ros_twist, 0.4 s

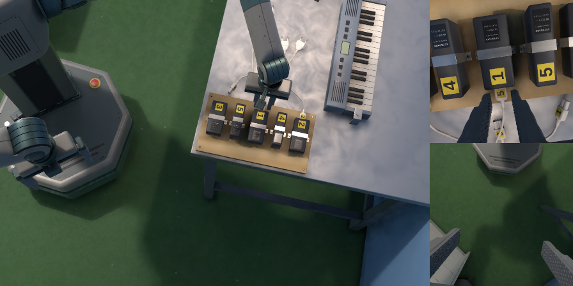R 522 24 1151, 0 0 -100, 0 100 0, 128. L 506 630 851, 0 0 -100, -64 -77 0, 31. Camera 965 172 2430, -25 16 -95, 47 88 2

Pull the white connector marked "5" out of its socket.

right_twist: {linear: {x: 0.001, y: 0.001, z: 0.000}, angular: {x: 0.00, y: 0.00, z: 0.00}}
right_gripper: {position: 0.128}
left_twist: {linear: {x: 0.000, y: 0.000, z: -0.031}, angular: {x: 0.00, y: 0.00, z: 0.00}}
left_gripper: {position: 0.031}
